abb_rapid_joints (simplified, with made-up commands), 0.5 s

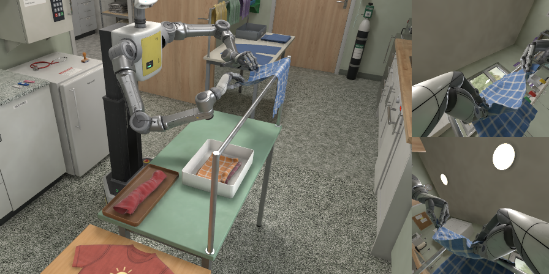R joints 30 32 -20 92 -33 29 69, 701 -114 1175, 65 72 -23, -4 33 94, 0, tips 17 44 134, 24 55 136, 6 52 135, -12 52 131. L joints 69 66 -84 108 -56 -38 133, 701 103 1178, 79 -41 -45, -32 35 -88, 0, tips 17 -43 135, 26 -53 135, 9 -53 136, -11 -51 132. Torso joints 765. Base. Camera 1165 -1733 1847, -31 80 -51, 92 39 4
T_ROB_R: MoveAbsJ [30.1,32.0,-19.5,91.5,-33.2,28.5,69.4], v10, fine, tool0;
T_ROB_R: g_MoveTo 0.0;
T_ROB_R: Set_thumb [17.4,43.6,134.4];
T_ROB_R: Set_index [24.2,54.7,135.8];
T_ROB_R: Set_middle [6.3,51.6,135.4];
T_ROB_R: Set_ring [-11.6,51.5,131.4];
T_ROB_L: MoveAbsJ [68.9,66.4,-83.8,108.3,-56.3,-37.5,132.8], v10, fine, tool0;
T_ROB_L: g_MoveTo 0.0;
T_ROB_L: Set_thumb [17.2,-43.0,135.0];
T_ROB_L: Set_index [25.6,-52.7,135.3];
T_ROB_L: Set_middle [8.6,-52.7,136.2];
T_ROB_L: Set_ring [-11.4,-51.4,131.6];
Set_torso [764.5];
Set_base [0.0,0.0,0.0];

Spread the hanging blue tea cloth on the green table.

T_ROB_R: MoveAbsJ [30.4,39.9,-22.4,102.6,-38.8,12.8,94.8], v100, fine, tool0;
T_ROB_R: Set_thumb [20.8,72.1,121.2];
T_ROB_R: Set_index [20.8,37.2,127.7];
T_ROB_R: Set_middle [5.5,43.4,130.9];
T_ROB_R: Set_ring [-11.6,52.2,131.4];
T_ROB_L: MoveAbsJ [70.0,71.4,-80.6,115.3,-45.2,-34.3,139.7], v100, fine, tool0;
T_ROB_L: Set_thumb [20.8,-73.5,121.2];
T_ROB_L: Set_index [20.3,-36.0,127.6];
T_ROB_L: Set_middle [5.9,-42.9,130.7];
T_ROB_L: Set_ring [-11.5,-51.6,131.6];
Set_base [0.0,-0.2,0.0];
